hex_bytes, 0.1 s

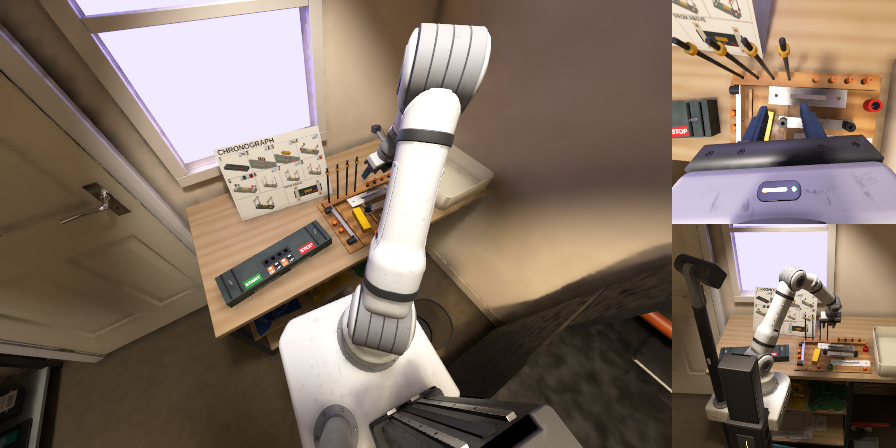R 131 579 666, -29 91 29, 79 6 61, 45. Base. Head -23 54. Camera 776, 0 81 59, 100 0 0

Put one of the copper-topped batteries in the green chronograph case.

81A8B18E882E8C3790C29800800800800800
